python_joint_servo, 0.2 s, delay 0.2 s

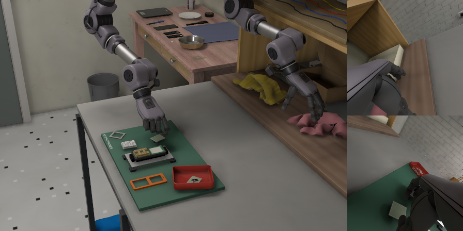R joints -32 10 102 -5 -33 20, 290 -337 41, 4 0 -100, 99 -16 4, 21, tips 15 21 109, 23 71 109, 5 43 74, -11 40 66, -27 38 59. L joints 33 -17 52 153 52 -157, 642 -1 140, 1 -1 -100, -99 -14 -1, 96, tips 15 12 123, 26 -105 124, 5 -106 125, -16 -106 122, -40 -102 103. Torso joints 791. Base. Camera 1384 -1250 890, -65 59 -48, 68 74 -1
right.servo_j([-0.550, 0.166, 1.786, -0.082, -0.569, 0.356])
right.gripper.move(0.021)
right.move_thumb(0.015, 0.021, 0.109)
right.move_index(0.023, 0.071, 0.109)
right.move_middle(0.005, 0.043, 0.074)
right.move_ring(-0.011, 0.040, 0.066)
right.move_little(-0.027, 0.038, 0.059)
left.servo_j([0.581, -0.295, 0.914, 2.666, 0.900, -2.736])
left.gripper.move(0.096)
left.move_thumb(0.015, 0.012, 0.123)
left.move_index(0.026, -0.105, 0.124)
left.move_middle(0.005, -0.106, 0.125)
left.move_ring(-0.016, -0.106, 0.122)
left.move_little(-0.040, -0.102, 0.103)
torso.move(0.791)
base.move(0.000, 0.000, 0.000)

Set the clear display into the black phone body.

right.servo_j([-0.538, 0.160, 1.744, -0.085, -0.539, 0.352])
